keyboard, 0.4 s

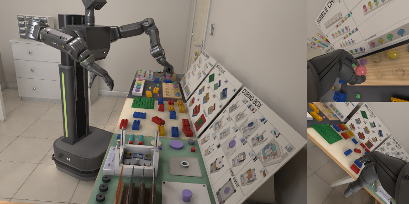R -219 348 1034, 0 100 0, 100 0 6, 81, tips 13 -10 103, 18 89 104, 3 90 105, -11 90 102, -24 88 86. L 135 424 1589, 2 100 -1, -90 1 -43, 19, tips 13 -17 105, 13 -60 105, 5 -37 54, -9 -35 49, -18 -35 44. Base. Camera 515, 3 36 93, 100 -8 0

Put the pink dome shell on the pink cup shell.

L> a85 w42 x16
